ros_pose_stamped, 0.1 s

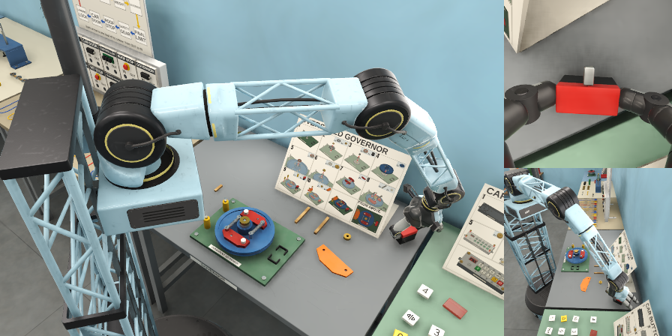R 852 68 42, -4 25 -97, 98 18 0, 53, tips 0 -40 167, 30 111 168, 0 37 165, -30 110 168. Base. Camera 132 -741 1151, 17 73 -66, 97 -22 0
pose: {position: {x: 0.8515, y: 0.0678, z: 0.0422}, orientation: {x: -0.637, y: -0.761, z: -0.081, w: 0.097}}
gripper: {position: 0.0531}
thumb: {thumb_x: 0.0000, thumb_y: -0.0397, thumb_z: 0.1672}
index: {index_x: 0.0303, index_y: 0.1105, index_z: 0.1680}
middle: {middle_x: 0.0000, middle_y: 0.0367, middle_z: 0.1654}
ring: {ring_x: -0.0303, ring_y: 0.1105, ring_z: 0.1681}
base: {forward: 0.0000, left: 0.0000, turn_left: 0.000}

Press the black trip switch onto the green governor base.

pose: {position: {x: 0.8516, y: 0.0678, z: 0.0425}, orientation: {x: -0.637, y: -0.761, z: -0.081, w: 0.096}}
gripper: {position: 0.0383}
thumb: {thumb_x: 0.0000, thumb_y: -0.0195, thumb_z: 0.1592}
index: {index_x: 0.0303, index_y: 0.1025, index_z: 0.1730}
middle: {middle_x: 0.0000, middle_y: 0.0087, middle_z: 0.1534}
ring: {ring_x: -0.0303, ring_y: 0.1025, ring_z: 0.1731}
